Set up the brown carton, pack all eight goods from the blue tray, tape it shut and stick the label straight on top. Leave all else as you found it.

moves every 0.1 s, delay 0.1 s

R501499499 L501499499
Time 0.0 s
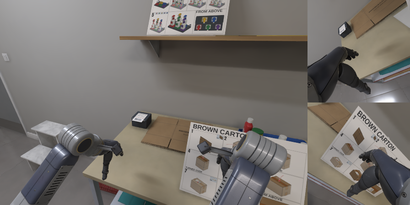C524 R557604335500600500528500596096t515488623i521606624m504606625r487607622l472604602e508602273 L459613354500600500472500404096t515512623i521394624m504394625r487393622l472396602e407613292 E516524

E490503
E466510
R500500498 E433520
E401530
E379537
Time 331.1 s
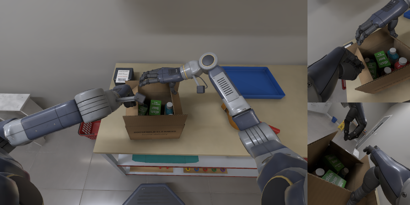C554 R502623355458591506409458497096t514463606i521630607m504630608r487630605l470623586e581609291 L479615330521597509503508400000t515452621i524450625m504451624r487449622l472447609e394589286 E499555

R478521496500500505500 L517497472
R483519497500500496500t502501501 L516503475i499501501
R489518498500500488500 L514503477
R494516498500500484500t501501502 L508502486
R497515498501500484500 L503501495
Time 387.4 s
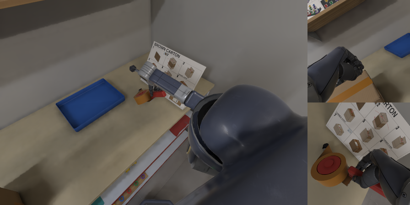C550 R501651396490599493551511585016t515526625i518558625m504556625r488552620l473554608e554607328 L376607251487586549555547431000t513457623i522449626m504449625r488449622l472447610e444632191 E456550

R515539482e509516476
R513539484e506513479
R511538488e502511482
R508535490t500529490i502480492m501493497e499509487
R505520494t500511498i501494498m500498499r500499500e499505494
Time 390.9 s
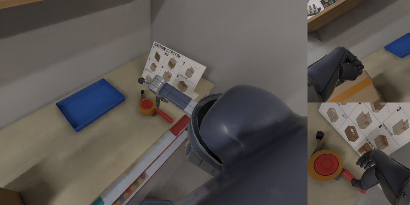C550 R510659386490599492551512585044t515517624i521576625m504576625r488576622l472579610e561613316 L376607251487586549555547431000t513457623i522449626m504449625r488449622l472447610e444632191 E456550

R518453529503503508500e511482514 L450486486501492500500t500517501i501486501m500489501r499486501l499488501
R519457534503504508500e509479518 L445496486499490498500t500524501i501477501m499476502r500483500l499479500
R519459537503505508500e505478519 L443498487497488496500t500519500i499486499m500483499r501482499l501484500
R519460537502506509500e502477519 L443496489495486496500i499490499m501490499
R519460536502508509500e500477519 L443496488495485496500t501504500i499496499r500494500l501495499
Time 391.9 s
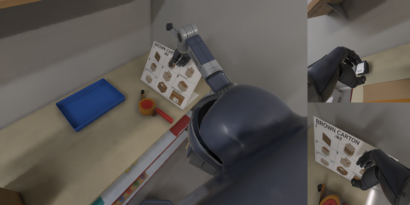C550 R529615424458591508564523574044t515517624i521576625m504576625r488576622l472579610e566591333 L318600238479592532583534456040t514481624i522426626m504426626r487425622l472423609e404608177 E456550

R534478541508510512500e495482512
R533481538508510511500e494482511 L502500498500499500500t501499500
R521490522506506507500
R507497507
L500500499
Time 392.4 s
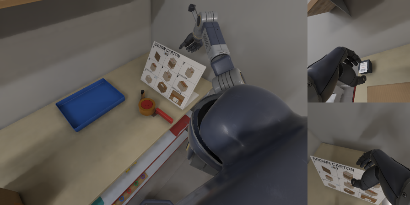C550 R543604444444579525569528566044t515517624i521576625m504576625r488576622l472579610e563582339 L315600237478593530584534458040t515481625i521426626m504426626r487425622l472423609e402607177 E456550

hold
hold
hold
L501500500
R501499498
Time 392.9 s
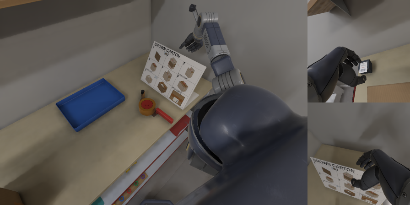C550 R544604445444579526570528566044t515517624i521576625m504576625r488576622l472579610e564582339 L315600237478593530584534458040t515481625i521426626m504426626r487425622l472423609e402607178 E456550

hold
hold
R497511505
R494523512
R492528514500499500500
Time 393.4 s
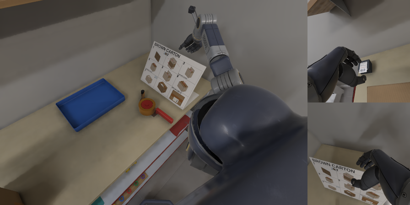C550 R543608447444579526570528566044t515517624i521576625m504576625r488576622l472579610e563582339 L315600238478593530584534458040t515481625i521426626m504426626r487425622l472423609e402607178 E456550

R492526514t500504500i500496500m500496500r500496500l500497500
R490523510t500505500m500495500r500495500l500491500
R488519506t500505500i500496500m500495500r500495500
R488517504t500504500i500496500m500495500r500495500l500496500
R488516503500500500500t500504500i500496500m500496500l500498500
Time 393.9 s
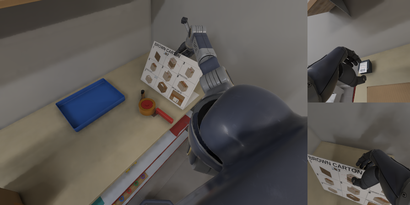C550 R537621453444579526569528567034t515522624i521572625m504571625r488571622l472571610e554583343 L315600238478593530584534458040t515481625i521426626m504426626r487425622l472423609e402607178 E456550

R493510502t500501500i500501500m499500500
Rt501510498i500496499m500498499
Rt500502500i500498500m500499500
Rt500506499i500497500m500498500r500496500l500497500
Rt499499501m500498501l500496500
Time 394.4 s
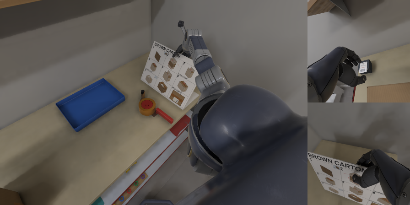C550 R535625454444579525569528567024t516529624i521567625m504568625r488568622l472570610e551583344 L315600237478593530584534458040t515481625i521426626m504426626r487425622l472423609e402607178 E456550

R500499498t499502500i500497500m500496500r500495500l500494500
Rt500502501i500497501m500495500r500495500l500494499
Ri500497501m500495500r500495500l500493499
Rt500503500i500495500m500495500r500495500l500494500
Rt500505500i500493500m500495500r500495500l500495500
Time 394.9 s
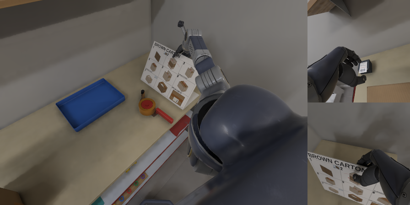C550 R535625454444579525569528567016t515532625i521564626m504561625r488560622l472560609e551583344 L315600238478593530584534458040t515481625i521426626m504426626r487425622l472423609e402607178 E456550

Rt500505500i500494500m500495500r500495500l500495500
Rt500504500i500500499m500495500r500495500l500495500
Rt500505500i500501499m500495500r500495500
Rt500505500m500494500
Rt500505500m500499499
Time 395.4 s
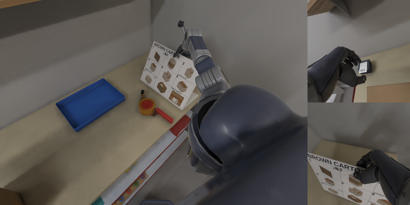C550 R535625454444579525569528567004t515538625i521560625m504555626r488553622l472553609e551583344 L315600238478593530584534458040t515481625i521426626m504426626r487425622l472423609e402607178 E456550

R499498497501500499500t501510496i500496499m501497498l501501500
R491492490503500497500t503523489i499488496m501493496r500497498
R483486482506500494500t505533481i499482493m501488494r501495497e517518486
R477483476508500492500t504533481i499483492m501487493r501494497
R474484472508500492500m501487493r501493497l500499500
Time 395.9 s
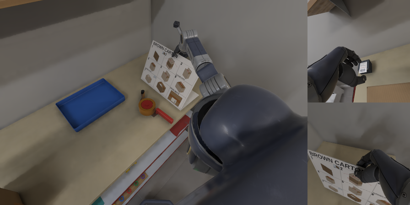C550 R530622449449581530571519568000t516544623i521557624m504554626r488552622l473554609e555588340 L315600237478593530584534458040t515481625i521426626m504426626r487425622l472423609e402607177 E456550

R475484473508500493500t503531482r501494497
R479483478507500494500m499487493
R488476487r501497499
R496469495501499499500e503486508
R500476499
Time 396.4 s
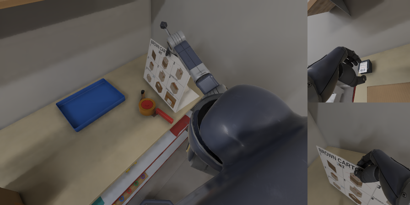C550 R520612439458582540572504569000t517544623i520557624m504552625r488548620l473553609e559596334 L315600238478593530584534458040t515481625i521426626m504426626r487425622l472423609e403607178 E456550

R501490499
Ri500482492r500499499
hold
hold
hold
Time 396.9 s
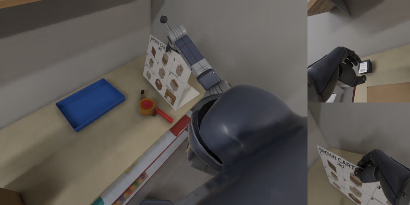C550 R520608439458582539572504570000t516544623i519557624m503552625r488548620l473553609e560592336 L315600237478593530584534458040t515481625i521426626m504426626r487425622l472423609e402607177 E456550

hold
R501497499
Rt502531482i501481492m502489494r499500500
hold
hold
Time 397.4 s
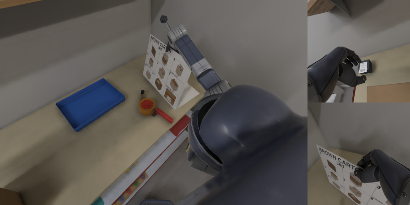C550 R520607440458582539572504570000t517544623i520557624m505553625r488549620l473553609e560592336 L315600237478593530584534458040t515481625i521426626m504426626r487425622l472423609e402607178 E456550

E506500
E525502
Rt501531482i499483492m498487493r501498499 E554505
E587509
E616512
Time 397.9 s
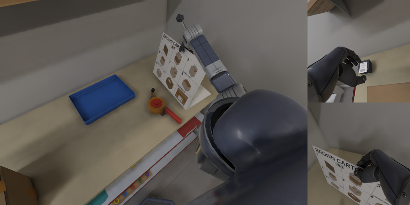C550 R548607435463582545580504559000t516544623i520557624m502552625r487550621l473553609e573592327 L318600263482593533578534447040t515481625i521426626m504426626r487425622l472423609e396607191 E464550

Ri500481491m504490494 E636514
E645515
E642515
Rt501530483i503480491m501488494r500500501 E628513
Rt500530483r500499500 E603510
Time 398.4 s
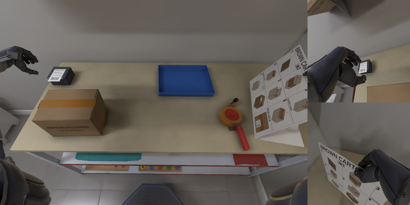C555 R672606351503582558599504490000t517544623i517557624m504552625r488548620l473553609e618591254 L385599378509593537522534409040t515481625i521426626m504426626r487425622l472423609e395606272 E506555

Ri500481491m500489494r500498499 E569507
Rt496532482i494486494r500498499
Ri495488494r501494497
Ri498484492
Rt499530483i499481491r501498499
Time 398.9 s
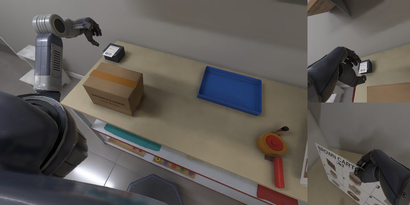C556 R699605294520582554592504460000t517544623i521558625m501552625r488548620l473553609e619590217 L434598406519593532493534406040t515481625i521426626m504426626r487425622l472423609e412605302 E524557

hold
Rt498530483i500479491
hold
R499501499i497481492r500498499
R498506499t496532481i493486493r501496498
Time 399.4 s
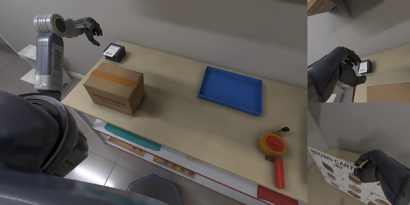C556 R699605294520582554592504460000t517542624i527554624m502552625r488551621l473553609e619590217 L435598406520593532493534406040t515481625i521426626m504426626r487425622l472423609e412605303 E524557

R498513499r501493496
R498520499t501531482i501482491r501494497
R505521496501500502500t500530483i500480491r500497499
R516516492502500505500
R526511487503500508500t498532482i495484493
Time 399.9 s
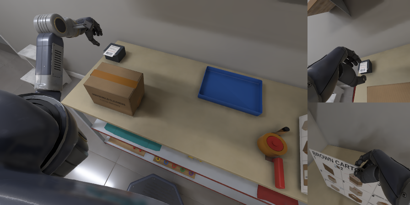C556 R700614293519582554592505460000t516542623i525556624m502551624r488549621l473553609e617594217 L435598406520593532493534406040t515481625i521426626m504426626r487425622l472423609e412605303 E524557

R531511484504501510500t501531483i500482492m504488494
R532511484505501510500i501481491r501498498
R529512486505500510500
R521509489503500508500i500482491m499488493r501496498
R509503494501500503500i496484492m498489494r501495498
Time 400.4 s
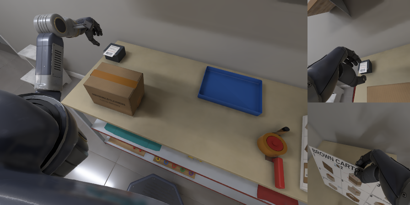C556 R717622286503579561588526461000t516543623i524556624m507553626r488550620l473553609e621584226 L435598406520593532493534406040t515481625i521426626m504426626r487425622l472423609e412605303 E524557

R501499498
hold
Ri500482492r501494497
hold
Rt500525488i499485494m500491495r501495498
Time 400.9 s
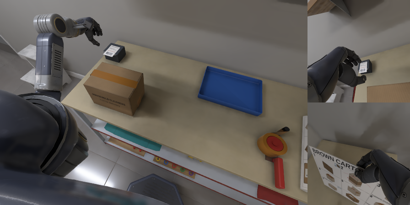C556 R718623285502579562588527462000t514543623i521556624m505553626r488550621l473553609e622581228 L435598406520593532493534406040t515481625i521426626m504426626r487425622l472423609e412605303 E524557

Rt499510496i497493497m500497498r500499499
Rt499500500i497500500m500501500r500501500l500501500
Rt499498500i499502500m500502500r500502500l500502500
Rt499497500i499503500m500503500r500503500l500504500
Rt500497500i499504500m500504500r500504500l500505500
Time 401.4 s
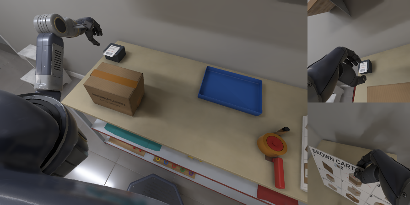C556 R718622285503579561588527461001t514541624i520558625m505555626r487551621l473554609e622581228 L435598406520593532493534406040t515481625i521426626m504426626r487425622l472423609e412605303 E524557

Rt500487500i500512500m500513499r500516500l500513500
Rt501481501i501517501m500516500r500520501l499518500
Ri501512501m500514500l500512500
Ri501504500r500509500l500510500
Rl500505500
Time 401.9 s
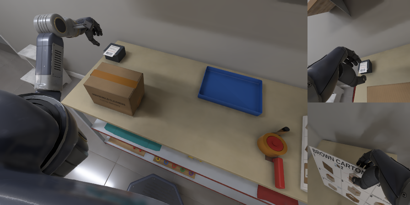C556 R718622285503579561588527461037t515522625i520575626m505573626r487572622l473573609e622581228 L435598406520593532493534406040t515481625i521426626m504426626r487425622l472423609e412605303 E524557

Rt500498500m499501500
hold
hold
R499498498
R499488490
R498476481e502496482
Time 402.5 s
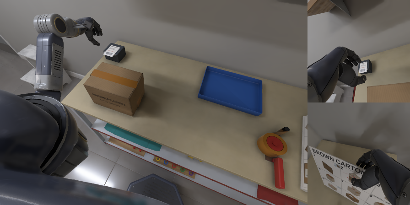C556 R718622285502579561588527461040t515519625i521574625m504575626r487575621l473577609e622581228 L435598406520593532493534406040t515481625i521426626m504426626r487425622l472423609e412605303 E524557

R498471476
R498471477
R498481485
hold
hold
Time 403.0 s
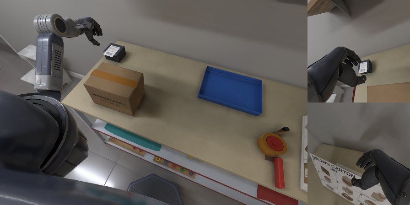C556 R718610275503579561588527461040t515519625i521574625m504575626r487575621l473577609e623579220 L435598406520593532493534406040t515481625i521426626m504426626r487425622l472423609e413605303 E524557

hold
hold
hold
R478488503492498502500t500497500i500503500m500503500r500503500l500503500
R456480509484496504500
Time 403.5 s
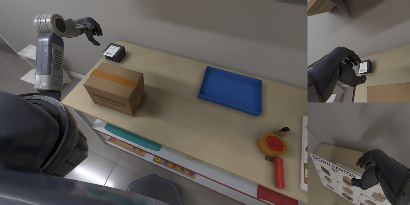C556 R717610275502580560588527461040t515519625i521575625m504575626r487575621l473577609e623579219 L435598406520593532493534406040t515481625i521426626m504426626r487425622l472423609e412605303 E524557

R446489512482495503500e499502492
R445505512484495502500e497508493
R450522509487497502500
R455534507489498501500
R458541506491498500500
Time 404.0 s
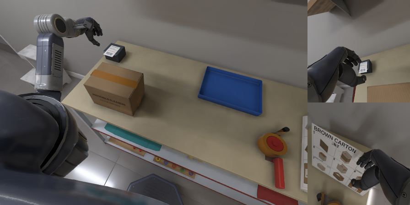C556 R690612280495594535590519460046t515517625i521577625m504578626r487578621l473580609e622584215 L435598406520593532493534406040t515481625i521426626m504426626r487425622l472423609e413605303 E524557

R460542505492499500500e487525496
R460542503493499499500e487523496
R459540502493499499500
R457538502493499499500
R456537501492499499500
